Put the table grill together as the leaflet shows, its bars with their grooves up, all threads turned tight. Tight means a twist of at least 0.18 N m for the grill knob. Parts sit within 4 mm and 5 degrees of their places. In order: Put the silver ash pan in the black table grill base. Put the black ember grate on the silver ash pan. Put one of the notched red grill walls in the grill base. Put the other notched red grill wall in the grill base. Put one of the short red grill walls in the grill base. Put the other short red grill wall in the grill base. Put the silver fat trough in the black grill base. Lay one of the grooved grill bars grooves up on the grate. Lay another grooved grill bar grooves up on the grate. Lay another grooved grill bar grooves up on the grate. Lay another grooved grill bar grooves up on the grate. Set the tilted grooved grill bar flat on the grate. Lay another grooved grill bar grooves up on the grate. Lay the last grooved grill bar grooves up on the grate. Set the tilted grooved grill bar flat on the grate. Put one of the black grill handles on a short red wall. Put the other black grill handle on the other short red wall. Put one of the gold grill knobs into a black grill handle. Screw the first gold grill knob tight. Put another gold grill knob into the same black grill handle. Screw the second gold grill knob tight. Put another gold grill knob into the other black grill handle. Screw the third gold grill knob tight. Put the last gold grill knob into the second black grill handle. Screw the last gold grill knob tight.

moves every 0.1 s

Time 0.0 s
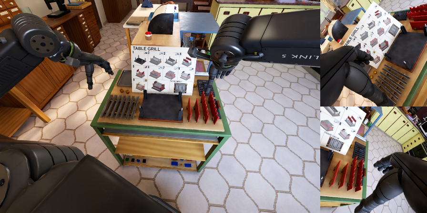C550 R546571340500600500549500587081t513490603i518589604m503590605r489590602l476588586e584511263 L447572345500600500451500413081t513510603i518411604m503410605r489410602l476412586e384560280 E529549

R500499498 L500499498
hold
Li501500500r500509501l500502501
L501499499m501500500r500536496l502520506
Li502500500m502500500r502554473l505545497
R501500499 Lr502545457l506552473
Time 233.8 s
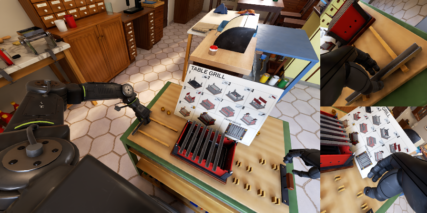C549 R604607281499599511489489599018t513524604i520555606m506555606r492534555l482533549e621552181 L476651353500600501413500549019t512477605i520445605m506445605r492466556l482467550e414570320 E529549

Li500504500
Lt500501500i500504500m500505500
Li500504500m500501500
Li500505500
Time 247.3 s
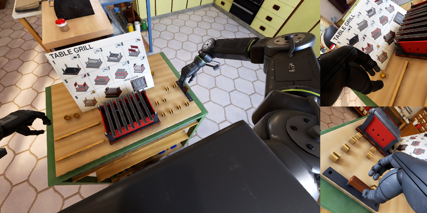C560 R537636368494600497410493457028t512519604i520560606m506560606r492534555l482533549e587558324 L401603290502599510484510402017t512476605i520446606m505446605r492466555l482467550e378550191 E475559

hold
hold
R499499499 L501500500
L501500500
L501500500
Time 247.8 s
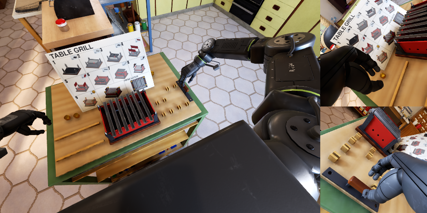C560 R536635368494600497410493457028t512519604i520560606m506560606r492534555l482533549e587558324 L401603290502599510483510402017t512476605i520446606m505446605r492466555l482467550e378551191 E475559

hold
hold
L515502507498506502500
L531504515496512503500
L546507523494517505500e490505553
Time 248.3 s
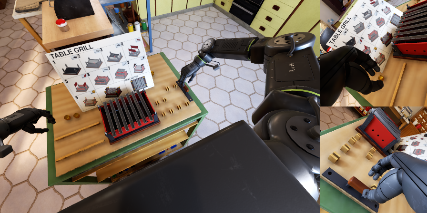C560 R536635368494600497410493457028t512519604i520560606m506560606r492534555l482533549e587558324 L406604293501600508477508403017t512476605i520446606m505446605r492466555l482467550e377551197 E475559

L552508526493520506500
L555508527493521506500
L556508527493522506500
L557507527493522506500
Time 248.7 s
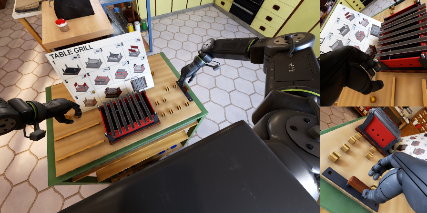C560 R536636368494600497410493457028t512519604i520560606m506560606r492534555l482533549e586558324 L424607302495600499454497411017t512476605i520446606m505446605r492466555l482467550e375554219 E475559

L557507527493522506500e517501577
L557508528493521506500
L557508527492521506500
L557508527493521506500
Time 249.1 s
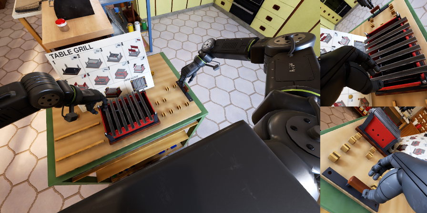C560 R536636368494600497410493457028t512519604i520560606m506560606r492534555l482533549e587557324 L444610312486599492433484427017t512476605i520446606m505446605r492466555l482467550e382554246 E475559

L557509527493522506500
L557511527493522505500
L554514525493521505500e553506555
L543521519495516504500e546509541
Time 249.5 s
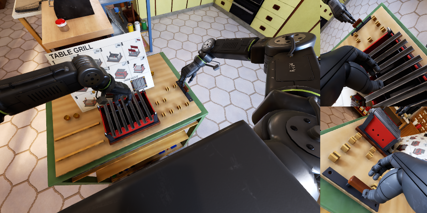C560 R536636368494600497410493457028t512519604i520560606m506560606r492534555l482533549e586557324 L464614322476596487418473450017t512476605i520446606m505446605r492466555l482467550e399556269 E475559

L529527512497511503500
L514525506
L504518502
L499509499
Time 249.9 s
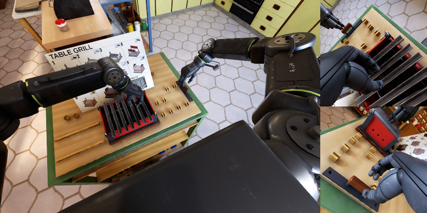C560 R536636368494600497410493457028t512519604i520560606m506560606r492534555l482533549e586557323 L471622325472595486414469459017t512476605i520446606m505446605r492466555l482467550e407560275 E475559

hold
hold
hold
hold
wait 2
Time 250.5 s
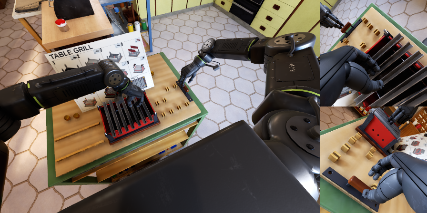C560 R536636368494600497410493457028t512519604i520560606m506560606r492534555l482533549e586558324 L471623325472595486414469459017t512476605i520446606m505446605r492466555l482467550e407561275 E475559

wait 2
L499502499
L500504499
L500506499
L501505499
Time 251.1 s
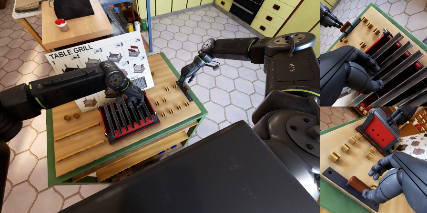C560 R536636368494600497410493457028t512519604i520560606m506560606r492534555l482533549e586558324 L471625326472595486414469459017t512476605i520446606m505446605r492466555l482467550e408561275 E475559

L501504499
L502502499
L502502500i500499500
L502502500
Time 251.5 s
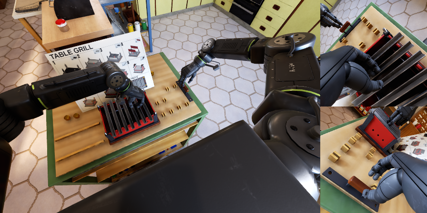C560 R536636368494600497410493457028t512519604i520560606m506560606r492534555l482533549e586558324 L472626326473595487414469459015t512476605i520449605m505448605r492466555l482467550e408562276 E475559

Li500497500
Lm500497501
L500500499i501496501
L499498499i501496501
L499494499i501496501
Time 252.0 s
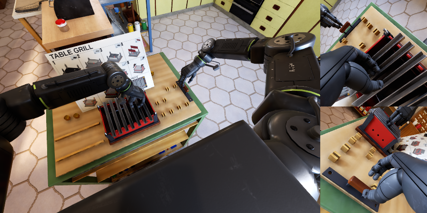C560 R536636368494600497410493457028t512519604i520560606m506560606r492534555l482533549e586558324 L472626326473595487414469459016t512476605i520448605m505446605r492466555l482467550e409562276 E475559

L499491498i501496501m501498501
L499492498i500499501m500501500
Li500501500
Li499502500
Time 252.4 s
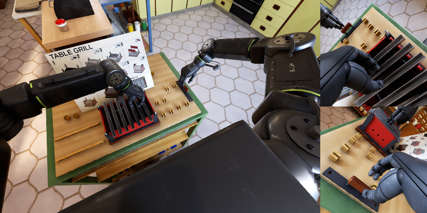C560 R536636368494600497410493457028t512519604i520560606m506560606r492534555l482533549e586557324 L472624326472595487414469459018t512476605i520444606m505446606r492466555l482467550e408561276 E475559

hold
hold
L486495492502495498500
L471491485504490497500
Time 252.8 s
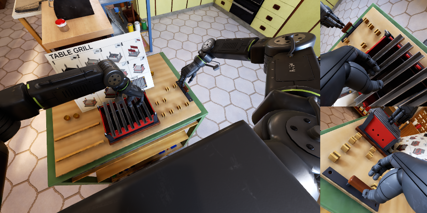C560 R536636368493600497410493457028t512519604i520560606m506560606r492534555l482533549e586557323 L469623325474596487415471456017t512476605i520446606m505446606r492466555l482467550e407561275 E475559

L455487477506484495500e454491462
R499499498 L449485473507481495500
R499502498500499500500 L446484472507480494500
R499506498 L446484472507480494500
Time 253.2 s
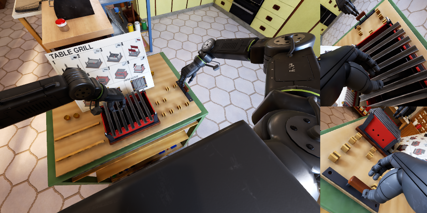C560 R536636368493600497410493456028t512519604i520560606m506560606r492534555l482533549e586558324 L453618316483598491426481436017t512476605i520446606m505446606r492466555l482467550e390558259 E475559

R498508498 L446484472506480494500
R499509499 L445485471506479495500
R499511499 L445484471507479495500
R500513498 L445485471507479495500e480492430
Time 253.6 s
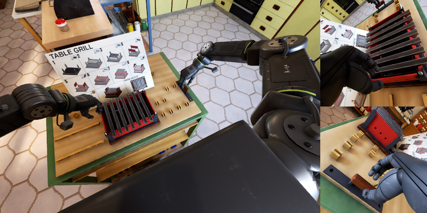C560 R536640368493600497410493456028t512519604i520560606m506560606r492534555l482533549e585560324 L434612307491600496444492418017t512476605i520446606m505446606r492466555l482467550e378556235 E475559

R500513498 L445485472507480494500e486491429
R500511499 L446485472507480494500e493490432
R500508499 L446484472507480494500
R500505499e497507501 L447485472507480495500
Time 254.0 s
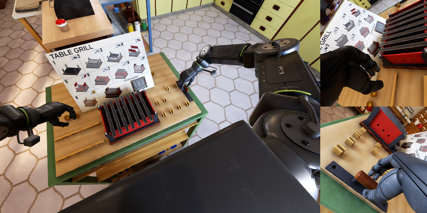C560 R536644368493600497410493456028t512519604i520560606m506560606r492534555l482533549e583562325 L415607297499600504465504406017t512476605i520446606m505446606r492466555l482467550e375553210 E475559

Re499505500 L451486473506481495500
R500500499500500500500 L458488477505484496500
L472492485503489497500
hold
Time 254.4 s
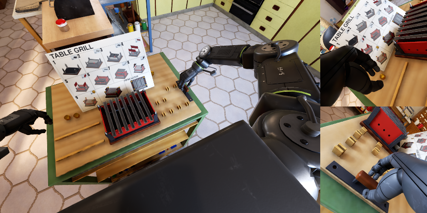C560 R536644368493600497410493456028t512519604i520560606m506560606r492534555l482533549e583563325 L401603291502599510483511402017t512476605i520446606m505446606r492466555l482467550e378551193 E475559

hold
hold
hold
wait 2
L501499499
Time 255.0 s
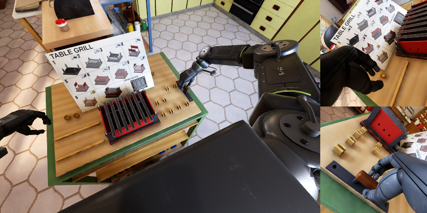C560 R536644368494600497410493456028t512519604i520560606m506560606r492534555l482533549e583563325 L401603290502599510484510402017t512476605i520446606m505446606r492466555l482467550e378550192 E475559

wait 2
Rt500505500i500494500m500494500l501499501 L501500499
hold
Rt500505500i500494500m500494500
Rt500504500i500494500m499494500
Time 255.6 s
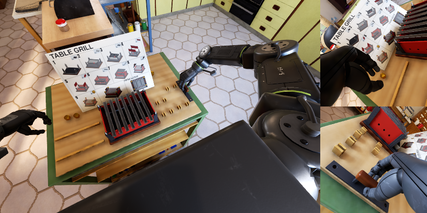C560 R536644368494600497410493456018t512524604i520554606m506554606r492534555l482533550e583563325 L401603290502599510484510402017t512476605i520446606m505446606r492466555l482467550e378550192 E475559

Rt500504500i500494500m500494500
Rt500499500i500494500m500494500
Rt500501500i500498499m500498499
Rt501507498i500497498m499497498r500500499l500500499
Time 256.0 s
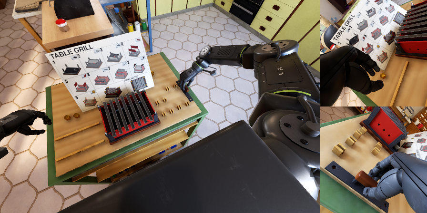C560 R536644368494600497410493456014t512523605i520549606m506550606r492534555l483533550e583563325 L401603290502599510484510402017t512476605i520446606m505446606r492466555l482467550e378550192 E475559

Rt501513496i499497498m499497497r500500497l500500498
Rt501515495i499495498m500495497
R500498499t501513496l501500498
R500497499t501511497i499494498m500494498r500500498l501500498
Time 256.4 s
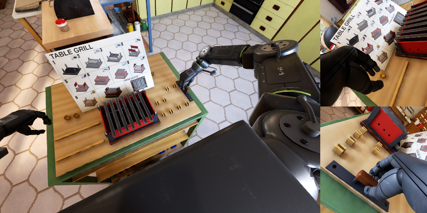C560 R536644368494600497410493456011t513526604i520550605m506550605r492534553l483533548e583563325 L401603290502599510484510402017t512476605i520446606m505446606r492466555l482467550e378550192 E475559

R500494499r500500498
R500492499r500500498l500500498
R498483498
R494471495r500500498l500500498
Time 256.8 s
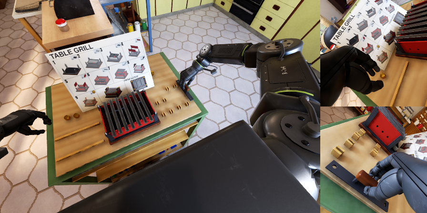C560 R535641368494600497410493456012t512526604i520550605m506550605r492534551l482533546e584562325 L401603290502599510484510402017t512476605i520446606m505446606r492466555l482467550e378550192 E475559

R484462488
R471461478
R460464470r500501498l500501499
R453467465e503484500 L500499499
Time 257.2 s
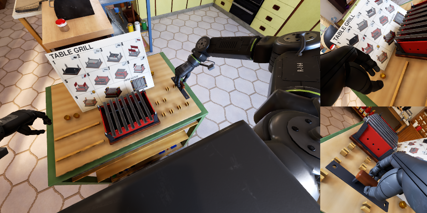C560 R525628360494600497410493456012t512526604i520550605m506550605r492534548l482533544e589556323 L401603290502599510484510402017t512476605i520446606m505446606r492466555l482467550e378550192 E475559

R451468464e498484503
R450469463
R451469463
R451469463
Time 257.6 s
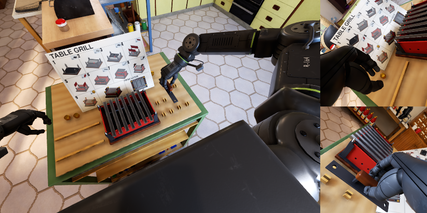C560 R508617348494600497410493456012t512526604i520550605m506550605r492534548l482534544e589550323 L401603290502599510484510402017t512476605i520446606m505446606r492466555l482467550e378550192 E475559

R450470463e483486510
R450472463e477484513
R457485467e475487513
R468506475
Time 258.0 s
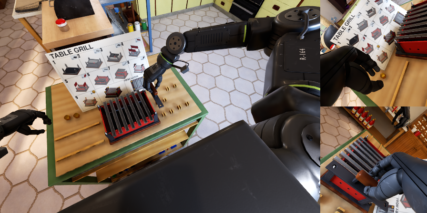C560 R491610336494600497410493456012t512526604i520550605m506550605r492534548l482534544e582545328 L401603290502599510484510402017t512476605i520446606m505446606r492466555l482467550e378550192 E475559

R481518484
hold
R498506497
hold
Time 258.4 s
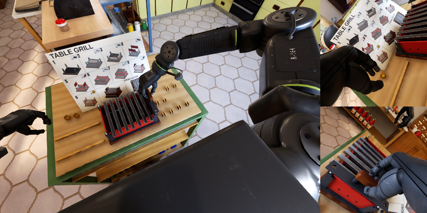C560 R488614333494600497410493456012t512526604i520550605m506550605r492534548l482534544e577546329 L401603290502599510484510402017t512476605i520446606m505446606r492466555l482467550e378550192 E475559

hold
hold
R500500500501501500500
R500501500502502499500
R500502500
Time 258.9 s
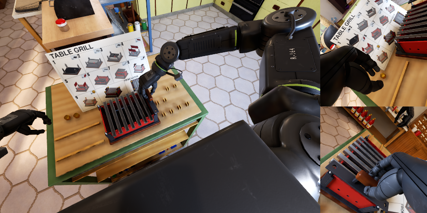C560 R488615333494600498410493457012t512526604i520550605m506550605r492534548l482534544e577546330 L401603290502599510484510402017t512476605i520446606m505446606r492466555l482467550e378550192 E475559

R501503499
R501503499
R501503499
R501503500
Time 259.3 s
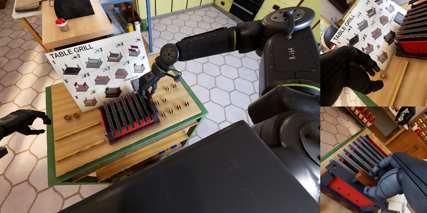C560 R488616333494600498410494457012t512526604i520550605m506550605r492534548l482534544e577546330 L401603290502599510484510402017t512476605i520446606m505446606r492466555l482467550e378550192 E475559

R501503499
R500504499
R500504499
hold
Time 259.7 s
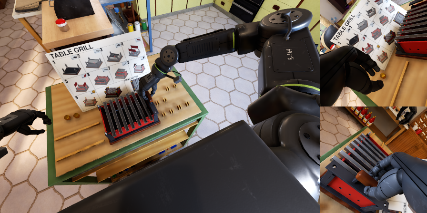C560 R487618333494600498410494457012t512526604i520550605m506550605r492534548l482534544e576547330 L401603290502599510484510402017t512476605i520446606m505446606r492466555l482467550e378550192 E475559

hold
hold
R501502499
R501505499
R501506499
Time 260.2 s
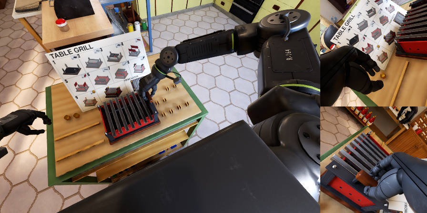C560 R487619333494600498410494457012t512526604i520550605m506550605r492534548l482534544e576548330 L401603290502599510484510402017t512476605i520446606m505446606r492466555l482467550e378550192 E475559

R501505500
hold
hold
R501500499t502512497m499494497r499501499l500501499
